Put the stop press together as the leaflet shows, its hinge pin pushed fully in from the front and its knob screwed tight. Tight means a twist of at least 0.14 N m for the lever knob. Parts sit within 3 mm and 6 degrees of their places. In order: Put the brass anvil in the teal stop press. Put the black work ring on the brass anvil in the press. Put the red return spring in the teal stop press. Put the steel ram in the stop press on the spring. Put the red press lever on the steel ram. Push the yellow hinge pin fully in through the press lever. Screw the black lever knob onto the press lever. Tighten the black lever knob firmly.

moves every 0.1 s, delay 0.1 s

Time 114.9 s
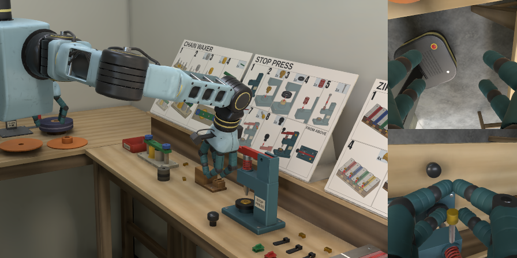C516 R517620583484595527448468579000t518494630i519507630m481514631r481487631e467550522 L381624713500600501592500539063t519539631i519461631m481461631r481540631e306558717

R525479471496499498500
R521487484
R516494494
R510498500
R505499501499500499500
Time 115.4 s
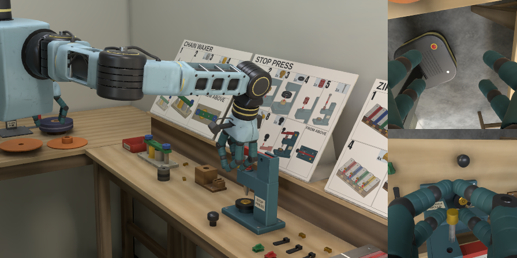C516 R527612571486596523446473580000t518494630i519507630m481514631r481487631e468550522 L382624713500600501592500539063t519539631i519461631m481461631r481540631e306558717

hold
hold
hold
R499500501
R500500501t500501499
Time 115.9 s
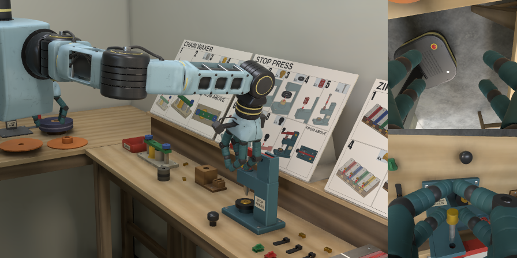C516 R528612572486597522446474580000t518494630i519507630m481514631r481487631e469550523 L381624713500600501592500539063t519539631i519461631m481461631r481540631e306558717

R502500502
R503500502501500499500
R504500503
R504499504t500502500
R505499504
